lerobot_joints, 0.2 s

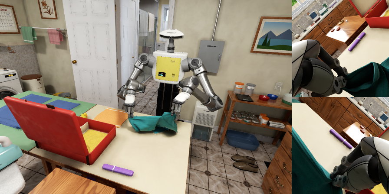R joints 28 25 -30 119 14 -86 35, 639 -140 946, 15 4 -99, 96 22 16, 0, tips 18 46 135, 27 54 136, 7 54 135, -11 46 60. L joints 36 35 -27 124 31 -87 34, 645 161 1028, 18 -6 -98, -92 35 -19, 0, tips 19 -53 131, 29 -60 137, 5 -42 130, -11 -51 131. Torso joints 751. Base. Camera 1495 225 1497, -88 -27 -40, -31 95 4
{"right_j1.pos": 28.4, "right_j2.pos": 24.8, "right_j3.pos": -30.1, "right_j4.pos": 118.6, "right_j5.pos": 13.9, "right_j6.pos": -86.4, "right_j7.pos": 35.1, "right_grip.pos": 0, "right_thumb_x.pos": 17.7, "right_thumb_y.pos": 46.1, "right_thumb_z.pos": 134.9, "right_index_x.pos": 27.4, "right_index_y.pos": 54.3, "right_index_z.pos": 135.8, "right_middle_x.pos": 6.9, "right_middle_y.pos": 53.9, "right_middle_z.pos": 135.0, "right_ring_x.pos": -10.8, "right_ring_y.pos": 46.4, "right_ring_z.pos": 60.0, "left_j1.pos": 35.9, "left_j2.pos": 35.4, "left_j3.pos": -26.8, "left_j4.pos": 123.7, "left_j5.pos": 31.1, "left_j6.pos": -86.8, "left_j7.pos": 33.5, "left_grip.pos": 0, "left_thumb_x.pos": 19.3, "left_thumb_y.pos": -53.4, "left_thumb_z.pos": 131.3, "left_index_x.pos": 29.0, "left_index_y.pos": -59.8, "left_index_z.pos": 137.3, "left_middle_x.pos": 5.3, "left_middle_y.pos": -41.7, "left_middle_z.pos": 130.0, "left_ring_x.pos": -11.5, "left_ring_y.pos": -51.3, "left_ring_z.pos": 131.4, "t1.pos": 751.3, "forward.pos": 0.0, "left.pos": 0.0, "turn_left.pos": 0.0}

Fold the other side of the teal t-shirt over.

{"right_j1.pos": 28.6, "right_j2.pos": 25.5, "right_j3.pos": -29.2, "right_j4.pos": 119.6, "right_j5.pos": 14.5, "right_j6.pos": -85.2, "right_j7.pos": 34.2, "right_grip.pos": 0, "right_thumb_x.pos": 22.1, "right_thumb_y.pos": 82.8, "right_thumb_z.pos": 115.6, "right_index_x.pos": 20.3, "right_index_y.pos": 35.1, "right_index_z.pos": 126.7, "right_middle_x.pos": 4.5, "right_middle_y.pos": 37.4, "right_middle_z.pos": 124.8, "right_ring_x.pos": -10.7, "right_ring_y.pos": 45.6, "right_ring_z.pos": 60.7, "left_j1.pos": 36.4, "left_j2.pos": 35.4, "left_j3.pos": -26.3, "left_j4.pos": 124.2, "left_j5.pos": 30.8, "left_j6.pos": -87.1, "left_j7.pos": 34.1, "left_grip.pos": 0, "left_thumb_x.pos": 21.3, "left_thumb_y.pos": -78.5, "left_thumb_z.pos": 117.2, "left_index_x.pos": 19.4, "left_index_y.pos": -32.0, "left_index_z.pos": 124.9, "left_middle_x.pos": 5.7, "left_middle_y.pos": -41.3, "left_middle_z.pos": 129.2, "left_ring_x.pos": -11.4, "left_ring_y.pos": -52.2, "left_ring_z.pos": 131.5, "t1.pos": 751.3, "forward.pos": 0.2, "left.pos": 0.0, "turn_left.pos": 0.0}
